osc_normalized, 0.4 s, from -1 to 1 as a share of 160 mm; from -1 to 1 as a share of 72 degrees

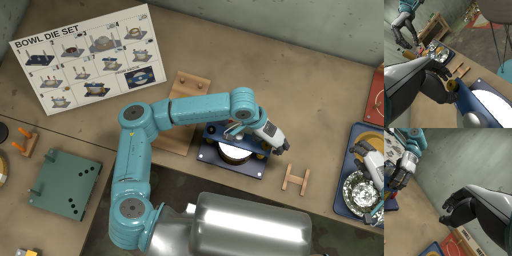R 411 -256 250, 40 31 -86, 71 48 51, 19, tips 15 30 125, 23 64 125, 6 64 125. L 395 -21 158, 0 0 -100, 14 99 0, 45, tips 15 -17 124, 24 -77 125, 6 -77 125. Base. Camera 18 75 1489, 26 9 -96, 30 -95 -1

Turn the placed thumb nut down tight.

[0.000, 0.000, 0.000, 0.000, 0.000, 0.000, 0.59, 0.000, 0.000, 0.000, 0.000, 0.000, 0.000, 0.000, 0.000, 0.000, 0.003, 0.000, -0.002, -0.001, -0.002, 0.157, 0.06, 0.000, 0.000, 0.000, 0.000, 0.000, 0.000, 0.000, 0.000, 0.000, 0.000, 0.000, 0.000]
